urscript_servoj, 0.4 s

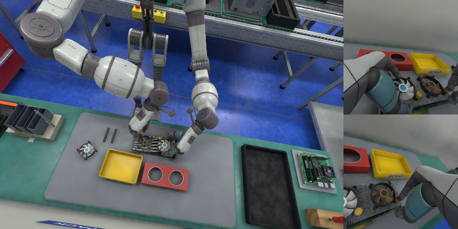R joints 92 9 -111 96 53 -96 137, 612 95 66, 0 0 -100, 73 -69 0, 8, tips 21 39 153, 23 80 155, 9 55 93. L joints 17 20 5 98 60 -66 10, 655 234 43, 2 -71 -71, -100 0 -2, 43, tips 28 -15 153, 25 -101 154, 9 -56 79. Torso joints 556. Camera 941 196 888, -49 4 -87, -13 98 12
servoj([1.5980, 0.1508, -1.9319, 1.6723, 0.9294, -1.6834, 2.3973]) # right
rq_move(238) # right
set_thumb([0.021, 0.039, 0.153]) # right
set_index([0.023, 0.080, 0.155]) # right
set_middle([0.009, 0.055, 0.093]) # right
servoj([0.2964, 0.3473, 0.0912, 1.7070, 1.0477, -1.1474, 0.1772]) # left
rq_move(163) # left
set_thumb([0.028, -0.015, 0.153]) # left
set_index([0.025, -0.101, 0.154]) # left
set_middle([0.009, -0.056, 0.079]) # left
set_torso([0.556])

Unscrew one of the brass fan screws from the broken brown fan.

servoj([1.6094, 0.1689, -1.9313, 1.6325, 0.9273, -1.6471, 2.3464]) # right
rq_move(242) # right
set_thumb([0.022, 0.039, 0.153]) # right
set_index([0.024, 0.075, 0.155]) # right
servoj([0.2959, 0.3396, 0.0799, 1.6910, 1.0266, -1.1428, 0.1804]) # left
rq_move(196) # left
set_thumb([0.022, -0.029, 0.151]) # left
set_index([0.022, -0.089, 0.154]) # left
set_middle([0.009, -0.055, 0.080]) # left
set_torso([0.555])
